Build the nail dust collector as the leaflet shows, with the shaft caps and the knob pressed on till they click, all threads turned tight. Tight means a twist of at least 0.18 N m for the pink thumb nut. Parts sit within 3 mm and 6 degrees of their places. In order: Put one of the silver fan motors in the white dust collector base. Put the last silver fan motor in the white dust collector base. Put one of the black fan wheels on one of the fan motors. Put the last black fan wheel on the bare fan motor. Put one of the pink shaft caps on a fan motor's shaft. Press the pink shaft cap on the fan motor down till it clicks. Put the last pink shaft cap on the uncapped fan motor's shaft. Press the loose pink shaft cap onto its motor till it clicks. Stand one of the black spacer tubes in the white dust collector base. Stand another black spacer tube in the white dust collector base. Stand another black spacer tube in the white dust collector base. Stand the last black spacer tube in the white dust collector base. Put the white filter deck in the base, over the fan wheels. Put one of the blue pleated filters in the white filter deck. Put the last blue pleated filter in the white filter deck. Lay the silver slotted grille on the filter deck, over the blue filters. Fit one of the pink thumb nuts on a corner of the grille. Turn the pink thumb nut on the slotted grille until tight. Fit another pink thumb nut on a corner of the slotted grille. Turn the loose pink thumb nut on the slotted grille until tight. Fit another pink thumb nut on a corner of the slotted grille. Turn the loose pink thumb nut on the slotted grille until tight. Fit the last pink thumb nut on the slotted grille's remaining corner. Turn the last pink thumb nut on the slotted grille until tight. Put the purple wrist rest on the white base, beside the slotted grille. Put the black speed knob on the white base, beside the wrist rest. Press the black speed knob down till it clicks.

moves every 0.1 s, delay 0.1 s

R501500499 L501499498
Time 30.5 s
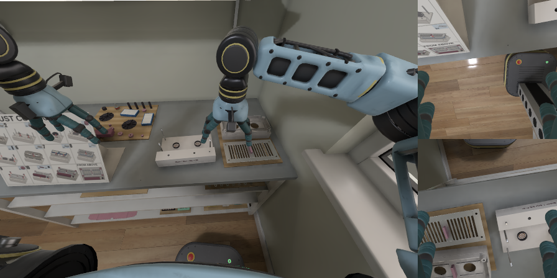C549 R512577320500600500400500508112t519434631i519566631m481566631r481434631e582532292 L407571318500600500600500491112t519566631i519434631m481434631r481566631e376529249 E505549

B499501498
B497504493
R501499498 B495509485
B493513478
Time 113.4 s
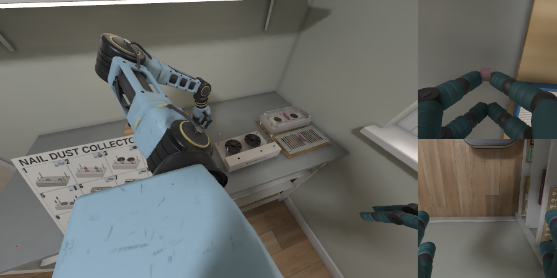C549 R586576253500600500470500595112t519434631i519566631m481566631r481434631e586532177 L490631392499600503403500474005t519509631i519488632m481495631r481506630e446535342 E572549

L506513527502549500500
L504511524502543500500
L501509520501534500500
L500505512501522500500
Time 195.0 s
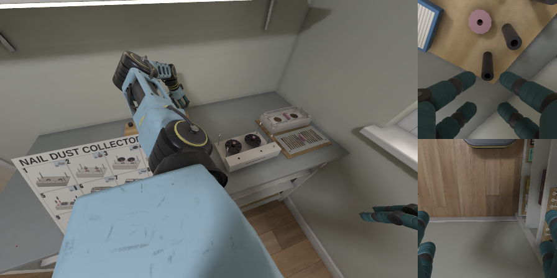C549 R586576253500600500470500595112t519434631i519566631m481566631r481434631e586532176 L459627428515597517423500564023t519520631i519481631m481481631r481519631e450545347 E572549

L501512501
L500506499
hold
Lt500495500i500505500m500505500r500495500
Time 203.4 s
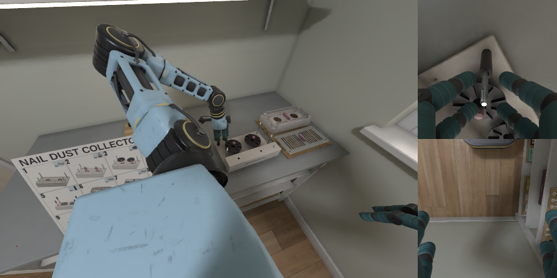C549 R586576253500600500470500595112t519434631i519566631m481566631r481434631e586532177 L516625364521598496517501599022t519519631i519481631m481482631r481519631e446529340 E572549

L492459514
L486466529
L480475543499496500500
L475483550500491500500
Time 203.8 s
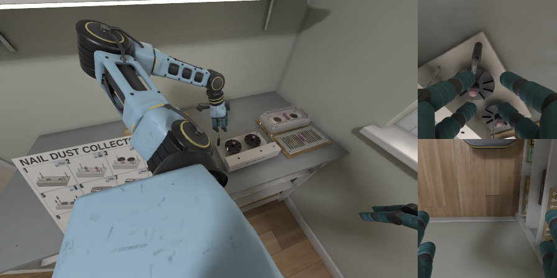C549 R586576253500600500470500595112t519434631i519566631m481566631r481434631e586532177 L513611372521598495516501599023t519520631i519480631m481481631r481519631e442527336 E572549

L470491551500484500500
L466498548501479500500
L460505542501476500500
L455509538501476500500
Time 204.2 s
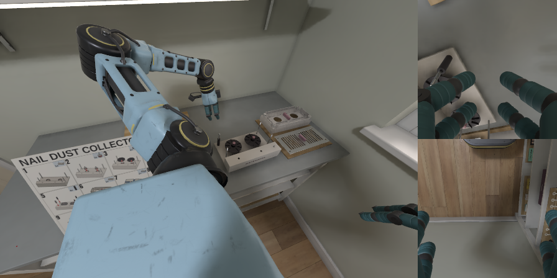C549 R586576253500600500470500595112t519434631i519566631m481566631r481434631e586532177 L504609387522597499500502600023t519520631i519480631m481481631r481519631e442528336 E572549

L452511533501475500500
L449511531501475500500
L448511529501475501500
L447510528501475501500
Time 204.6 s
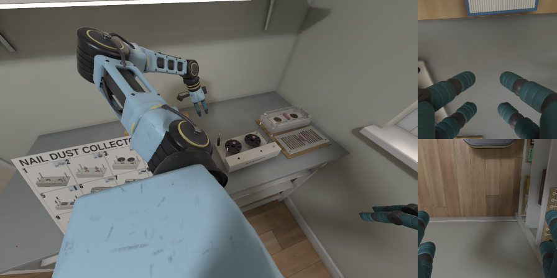C549 R586576253500600500470500595112t519434631i519566631m481566631r481434631e586532177 L489613399522597505472502596023t519520631i519480631m481481631r481519631e440530335 E572549

L447510527501475501500e500503501
L447510526501475501500e501505503
L447509527501475501500e503507506
L448509527501476501500
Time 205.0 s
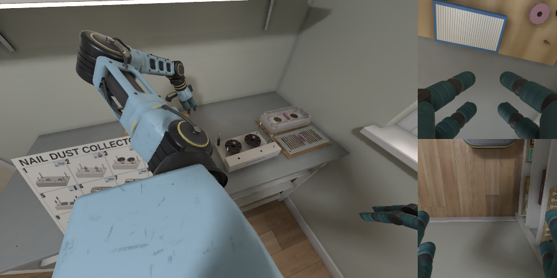C549 R586576253500600500470500595112t519434631i519566631m481566631r481434631e586532177 L471617409520597511446501584023t519520631i519480631m481481631r481519631e440531335 E572549

L448510527501476501500
L450510527501478501500
L457511523501485501500
L466512519501492501500
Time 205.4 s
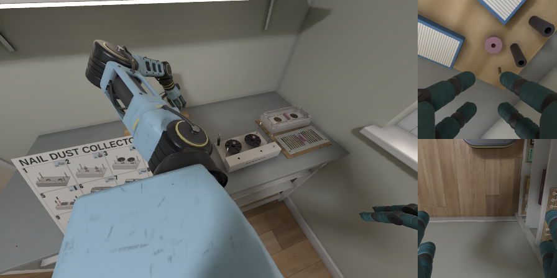C549 R586576253500600500470500595112t519434631i519566631m481566631r481434631e587532176 L455620418516597516426501567023t519520631i519480631m481481631r481519631e441536338 E572549

L478509511
hold
hold
hold
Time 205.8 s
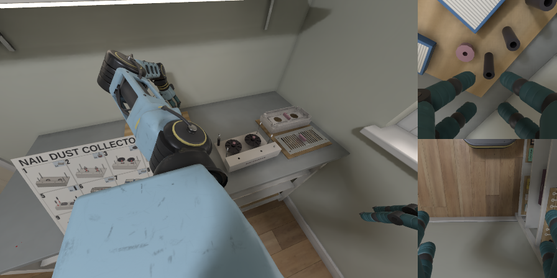C549 R586576252500600500470500595112t519434631i519566631m481566631r481434631e587532176 L448623422515597517423501564023t519520631i519480631m481481631r481519631e443542341 E572549

L500499499501500500500
hold
hold
L502505502
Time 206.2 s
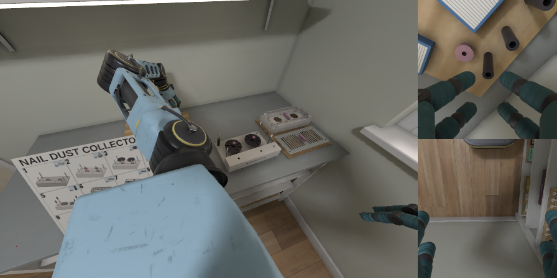C549 R586576253500600500470500595112t519434631i519566631m481566631r481434631e586532176 L448623422514597517423500564023t519520631i519480631m481481631r481519631e443542341 E572549

L504510504
L505515506
L504516506
L503515504
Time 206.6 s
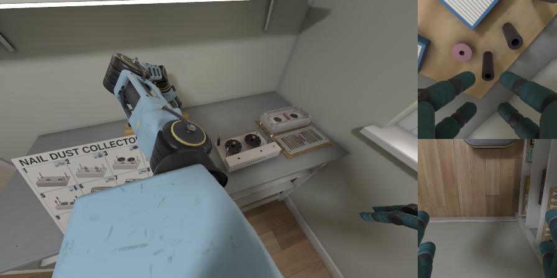C549 R586576253500600500470500595112t519434631i519566631m481566631r481434631e587532176 L449627424515597517423500564023t519520631i519480631m481481631r481519631e444544343 E572549

L501512501
L500507499
hold
hold
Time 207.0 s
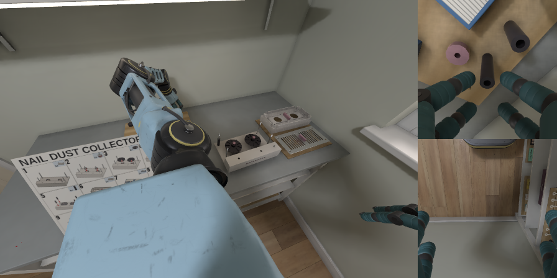C549 R586576252500600500470500595112t519434631i519566631m481566631r481434631e587532176 L449631425515597517423500564023t519520631i519480631m481481631r481519631e446547344 E572549

Lt500494500i500504500m500505500r500495500
hold
Li500504500m500505500
Lt500494500i500504500m500505500r500495500
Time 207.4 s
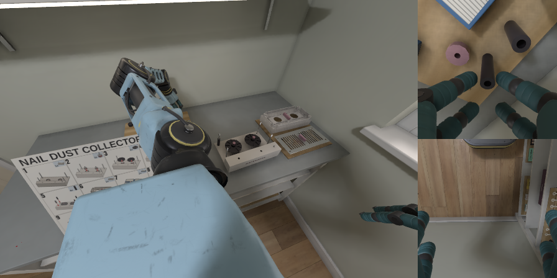C549 R586576252500600500470500595112t519434631i519566631m481566631r481434631e586532176 L449631425515597518423500564016t519515631i519483631m481484631r481516631e446547345 E572549

Lt500494500i500504500m500505500r500495500
Lt500494500i500504500m500505500r500495500
Lt500500499i500499500m500505500r500495500
Lm500505500r500495500
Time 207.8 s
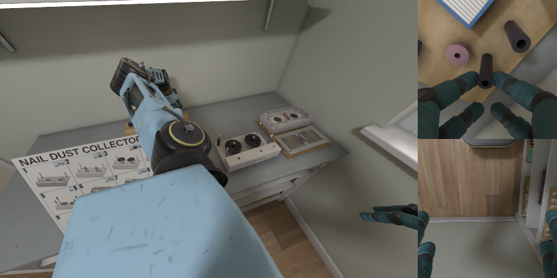C549 R586576252500600500470500595112t519434631i519566631m481566631r481434631e586532176 L449631425515597518423500564010t519511632i519485631m481489631r481511631e446547345 E572549

Lm500505500r500495500
Lt500499500i500501500m500503500r500497500
Lt500495499i500507498m500505498r500495498
Lt500492497i500513495m500510494r500490494
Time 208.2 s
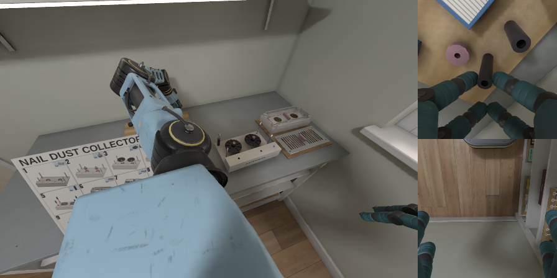C549 R586576252500600500470500595112t519434631i519566631m481566631r481434631e586532176 L449631425515597518423500564012t519512631i519484631m481493632r481507631e446547345 E572549

Lt500491497i500514495m500511494r500489494
Lm500511494
Lt500494498i500508497m500509496r500491496
Lt500497499i500504499m500505498r500496498
hold
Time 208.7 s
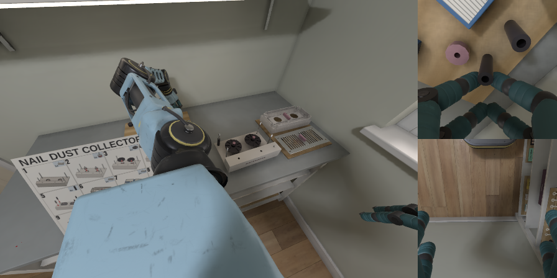C549 R586576252500600500470500595112t519434631i519566631m481566631r481434631e586532176 L449631425515597518423500564005t518509630i519488630m481494630r481506630e446547344 E572549

hold
L500487498i500505498r500495498
L502475498
L514469495
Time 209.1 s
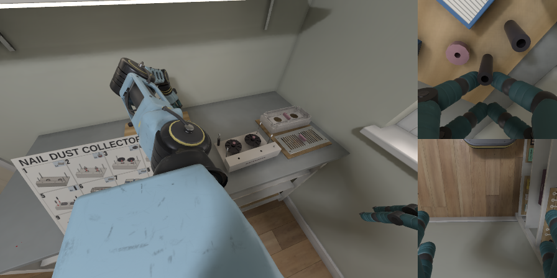C549 R586576252500600500470500595112t519434631i519566631m481566631r481434631e586532176 L450630425515597518423500564006t518509631i519487631m481494630r481507630e446547344 E572549

L529471491500502500500t500496499i500506498m500506498r500494498
L545473488500505500500t500495498i500508497m500508497r500492497e500475495
L556474485500509500500t500494498i500509497m500509496r500491496
L561475483499511499500t500493497i500511496m500510495r500489495
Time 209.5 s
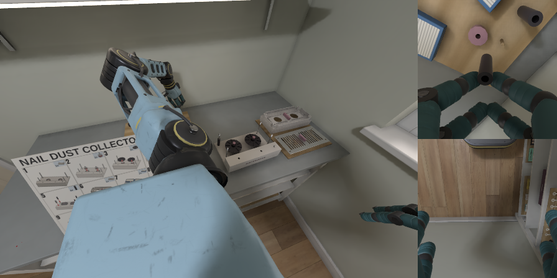C549 R586576253500600500470500595112t519434631i519566631m481566631r481434631e587532177 L460620423514597517425499566005t518509631i519487631m481494631r481506631e445537341 E572549

L564475481499512499500t500492496i500512495m500512494r500488494
L564476479499512499500t500492496i500513494m500513493r500487493
L564477478499512499500
L564479476499512499500i500509496r500487493
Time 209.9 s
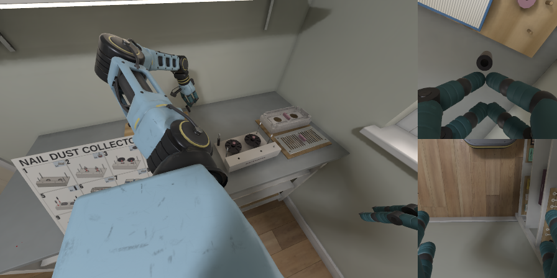C549 R586576253500600500470500595112t519434631i519566631m481566631r481434631e586532176 L478613417516598515433500574000t518504629i519492629m481495630r481506630e445533341 E572549

L564481475499513500500r500487494
L564483474499513500500t500500503i500499503m500501501r500498501
L564486474499513500500e516500510
L565488474499512499500t500499502i500500502
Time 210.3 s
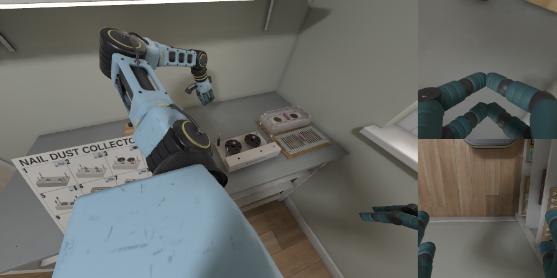C549 R586576253500600500470500595112t519434631i519566631m481566631r481434631e586532177 L499607410517598512444500583000t518505629i519492629m481495631r481506631e448531342 E572549

L565490474499512499500i500504500
L566491474499512499500t500498499i500503499m500505498r500496498
L550494480500509499500t500495498i500507497m500510496r500491496
L529496488t500496498i500505498m500507497r500493497
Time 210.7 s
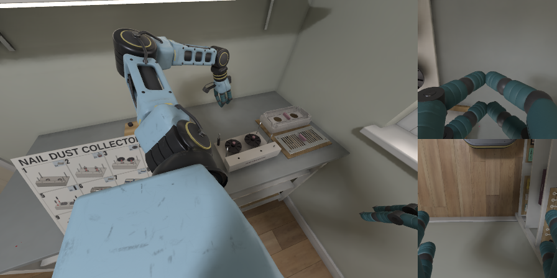C549 R586576253500600500470500595112t519434631i519566631m481566631r481434631e586532177 L521603401519598508456501590000t518505632i519491632m481493632r481507632e455533347 E572549

L511498494500502499500m500507497
L502498497
hold
L499499499m500506497
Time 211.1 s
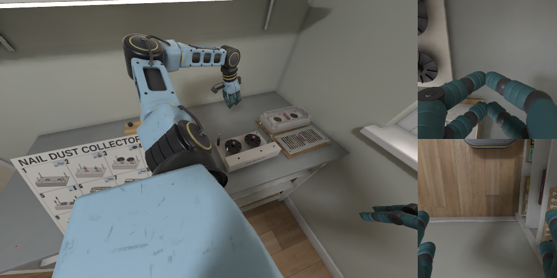C549 R586576253500600500470500595112t519434631i519566631m481566631r481434631e586532176 L528602399520598507460501592000t518504631i519492631m481494632r481506632e457535349 E572549

Lr500494497
hold
hold
L501494497500489501500t500498499i500504498m500505497r500495497
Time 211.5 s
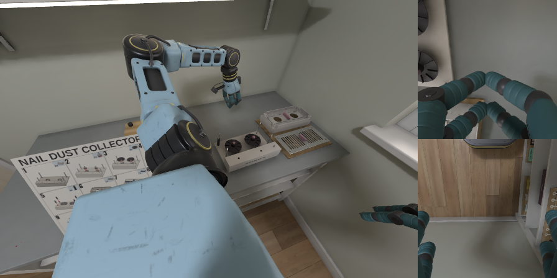C549 R586576253500600500470500595112t519434631i519566631m481566631r481434631e586532177 L528602399520598507460501592000t518504631i519492631m481494632r481506632e457535349 E572549

L502490495499477502500t500505500i500497499m500498499r500502499
L504486494498465503500t500518501i500485500m500484500r500516500
L504484494498457503500t500521500i500478500m500475500r500525500
L505482494497452503500t500523500i500479500m500476500r500524500
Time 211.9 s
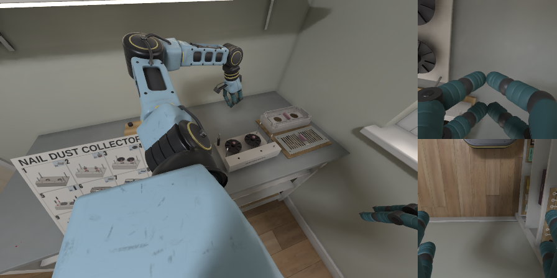C549 R586576253500600500470500595112t519434631i519566631m481566631r481434631e586532176 L529600398516598510442501582004t518509631i519489631m481491631r481509631e458534349 E572549

L505482494497450502500
L505482494497449502500i500494500m500493500r500507500
L505482494496449502500t500502500m500498500r500502500
L504482494496449501500
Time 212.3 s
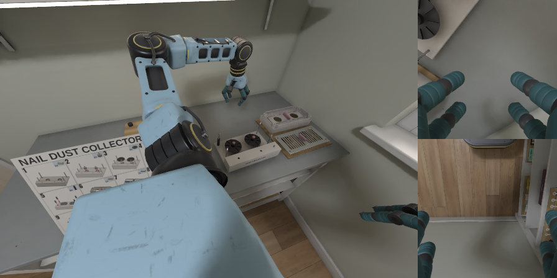C549 R586576253500600500470500595112t519434631i519566631m481566631r481434631e586532177 L531594396507599513408501539046t518531631i519469631m481468631r481532631e461534350 E572549

L504482494496450500500m500501500r500499500
L504483494496450499500e513512507
L503482494496450499500e514513507
L503482494496449498500e512508505
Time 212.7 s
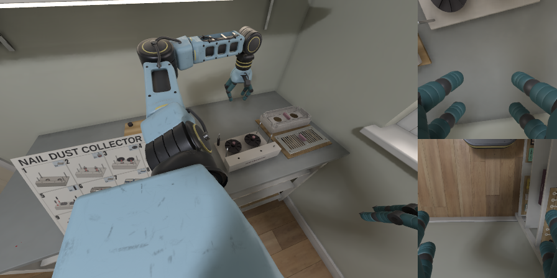C549 R586576253500600500470500595112t519434631i519566631m481566631r481434631e586532177 L532588395499600509402501482047t518531631i519468631m481468632r481532631e465538353 E572549

L502483494496449498500e510497502
L502483494496449497500e508489500
L502483494497451497500e505489499
L502484494498457497500e504491499
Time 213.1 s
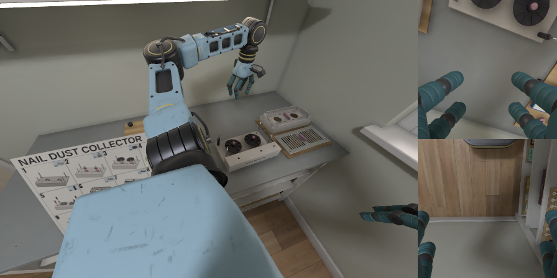C549 R586576253500600500470500595112t519434631i519566631m481566631r481434631e586532176 L533582393497600503433500426047t518531631i519468631m481469632r481531631e469537353 E572549

L502486495499465497500
L501491496499478498500
hold
L499498498500496499500
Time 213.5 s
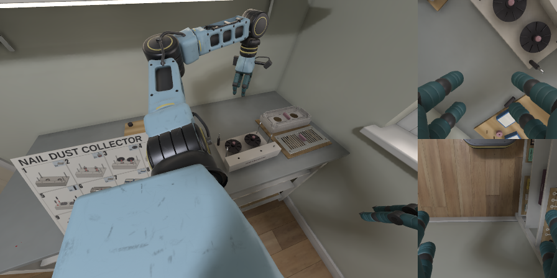C549 R586576253500600500470500595112t519434631i519566631m481566631r481434631e586532177 L534578392499600500463500407047t518531631i519468631m481469632r481531631e469535353 E572549

hold
hold
hold
hold
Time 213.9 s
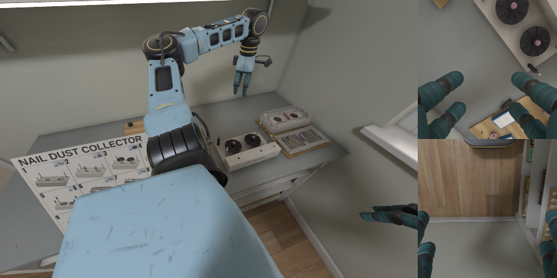C549 R586576253500600500470500595112t519434631i519566631m481566631r481434631e586532176 L534578392500600500467500406047t518531631i519468631m481469632r481531631e469536353 E572549

hold
hold
L498499498
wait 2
L498499498
hold
